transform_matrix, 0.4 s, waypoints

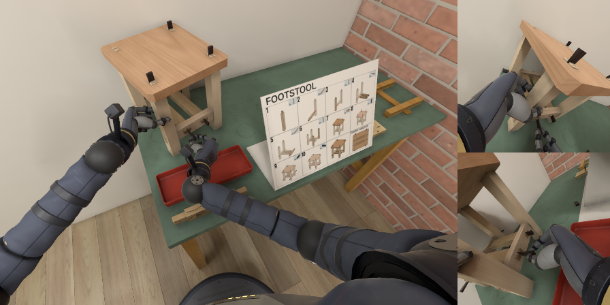R 601 -18 77, 87 37 -32, 38 -92 -2, 0, tips 15 37 124, 16 53 125, 6 45 63, -10 43 56, -22 42 51. L 619 65 182, 43 -80 -42, -88 -47 0, 18, tips 15 -24 124, 15 -69 125, 6 -45 63, -10 -43 56, -22 -42 51. Base. Head -14 54. Camera 122 -17 626, 58 -14 -80, -24 -97 0
right matrix: 0.300 0.383 0.874 0.601 0.106 -0.924 0.368 -0.018 0.948 -0.018 -0.318 0.077; gripper: 0.000; thumb: 0.015 0.037 0.124; index: 0.016 0.053 0.125; middle: 0.006 0.045 0.063; ring: -0.010 0.043 0.056; little: -0.022 0.042 0.051
left matrix: 0.197 -0.882 0.429 0.619 -0.369 -0.472 -0.801 0.065 0.908 -0.001 -0.419 0.182; gripper: 0.018; thumb: 0.015 -0.024 0.124; index: 0.015 -0.069 0.125; middle: 0.006 -0.045 0.063; ring: -0.010 -0.043 0.056; little: -0.022 -0.042 0.051
base: 0.000 0.000 0.000
head: -0.238 0.935

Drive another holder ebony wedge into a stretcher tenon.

right matrix: 0.328 0.379 0.865 0.607 0.117 -0.925 0.361 -0.015 0.937 -0.017 -0.348 0.077; thumb: 0.016 0.044 0.122; index: 0.017 0.045 0.123; ring: -0.011 0.043 0.056; little: -0.021 0.041 0.052
left matrix: 0.197 -0.882 0.428 0.618 -0.370 -0.471 -0.801 0.065 0.908 -0.001 -0.419 0.182; gripper: 0.002; thumb: 0.016 -0.050 0.116; index: 0.019 -0.040 0.115; middle: 0.007 -0.045 0.063; ring: -0.011 -0.043 0.056
